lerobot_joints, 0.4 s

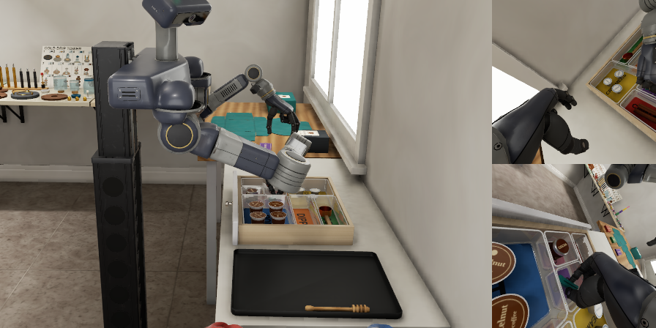R joints -6 69 -87 69 96 -56 -65, 369 203 824, 15 11 -98, -61 80 0, 2, tips 16 34 124, 17 57 126, 7 45 63, -10 42 56, -22 41 51. L joints 93 62 -58 106 77 -90 -15, 397 421 982, 0 0 -100, -97 26 0, 70, tips 15 -4 124, 24 -89 126, 6 -89 125, -10 -40 66, -21 -39 60. Torso joints 541. Base. Camera 211 -1525 1531, 3 94 -33, 100 -2 2
{"right_j1.pos": -6.4, "right_j2.pos": 68.7, "right_j3.pos": -87.3, "right_j4.pos": 68.6, "right_j5.pos": 96.3, "right_j6.pos": -55.8, "right_j7.pos": -65.1, "right_grip.pos": 2, "right_thumb_x.pos": 15.8, "right_thumb_y.pos": 33.6, "right_thumb_z.pos": 124.1, "right_index_x.pos": 16.8, "right_index_y.pos": 57.1, "right_index_z.pos": 125.6, "right_middle_x.pos": 6.8, "right_middle_y.pos": 44.7, "right_middle_z.pos": 63.0, "right_ring_x.pos": -9.9, "right_ring_y.pos": 42.4, "right_ring_z.pos": 56.1, "right_little_x.pos": -21.7, "right_little_y.pos": 41.5, "right_little_z.pos": 51.0, "left_j1.pos": 93.2, "left_j2.pos": 61.8, "left_j3.pos": -57.9, "left_j4.pos": 105.9, "left_j5.pos": 77.2, "left_j6.pos": -89.7, "left_j7.pos": -14.8, "left_grip.pos": 73, "left_thumb_x.pos": 15.0, "left_thumb_y.pos": -3.9, "left_thumb_z.pos": 124.5, "left_index_x.pos": 24.0, "left_index_y.pos": -89.3, "left_index_z.pos": 125.7, "left_middle_x.pos": 6.3, "left_middle_y.pos": -89.4, "left_middle_z.pos": 125.3, "left_ring_x.pos": -9.6, "left_ring_y.pos": -40.3, "left_ring_z.pos": 66.0, "left_little_x.pos": -21.4, "left_little_y.pos": -39.4, "left_little_z.pos": 59.5, "t1.pos": 541.0, "forward.pos": 0.0, "left.pos": 0.0, "turn_left.pos": 0.0}

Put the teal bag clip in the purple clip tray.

{"right_j1.pos": -6.8, "right_j2.pos": 67.4, "right_j3.pos": -87.2, "right_j4.pos": 67.6, "right_j5.pos": 95.8, "right_j6.pos": -55.4, "right_j7.pos": -66.4, "right_grip.pos": 1, "right_thumb_x.pos": 17.4, "right_thumb_y.pos": 48.2, "right_thumb_z.pos": 119.5, "right_index_x.pos": 18.4, "right_index_y.pos": 42.3, "right_index_z.pos": 120.2, "right_middle_x.pos": 6.8, "right_middle_y.pos": 44.8, "right_middle_z.pos": 63.0, "right_ring_x.pos": -10.0, "right_ring_y.pos": 42.7, "right_ring_z.pos": 56.1, "right_little_x.pos": -21.2, "right_little_y.pos": 41.1, "right_little_z.pos": 51.2, "left_j1.pos": 93.3, "left_j2.pos": 61.7, "left_j3.pos": -58.0, "left_j4.pos": 105.9, "left_j5.pos": 77.1, "left_j6.pos": -89.6, "left_j7.pos": -14.9, "left_grip.pos": 74, "left_thumb_x.pos": 15.1, "left_thumb_y.pos": -3.8, "left_thumb_z.pos": 124.4, "left_index_x.pos": 24.0, "left_index_y.pos": -89.5, "left_index_z.pos": 125.7, "left_middle_x.pos": 6.2, "left_middle_y.pos": -89.9, "left_middle_z.pos": 125.2, "left_ring_x.pos": -9.7, "left_ring_y.pos": -40.4, "left_ring_z.pos": 66.2, "left_little_x.pos": -21.2, "left_little_y.pos": -39.4, "left_little_z.pos": 59.5, "t1.pos": 541.6, "forward.pos": -0.2, "left.pos": 0.1, "turn_left.pos": 0.0}
